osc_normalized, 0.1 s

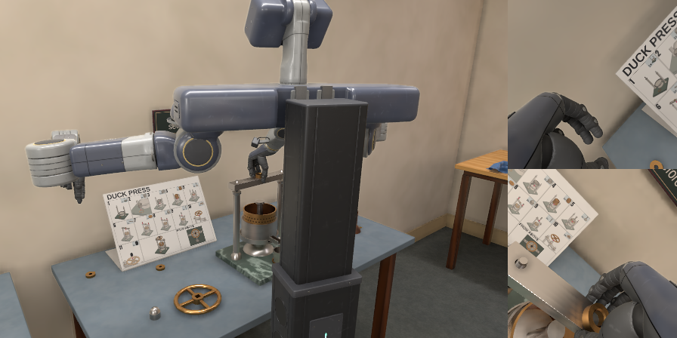R 487 -102 317, 4 -8 -100, 93 36 1, 29, tips 16 24 124, 21 68 126, 4 68 126, -13 68 122, -28 64 109. L 532 504 294, 0 1 -100, -100 -5 0, 23, tips 15 -28 124, 24 -66 125, 7 -66 125, -10 -40 66, -22 -39 59. Base. Camera -752 391 740, 90 -34 -28, -35 -94 2

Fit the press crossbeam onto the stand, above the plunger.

[0.001, 0.001, -0.016, 0.000, 0.000, 0.000, 0.70, 0.000, 0.000, 0.000, 0.000, 0.000, 0.000, 0.000, 0.000, 0.000, 0.000, 0.000, 0.000, 0.000, 0.000, 0.000, 0.000, 0.000, 0.000, 0.000, 0.000, 0.000, 0.53, 0.000, 0.000, 0.000, 0.000, 0.000, 0.000, 0.000, 0.000, 0.000, 0.000, 0.000, 0.000, 0.000, 0.000, 0.000, 0.000, 0.000, 0.000]
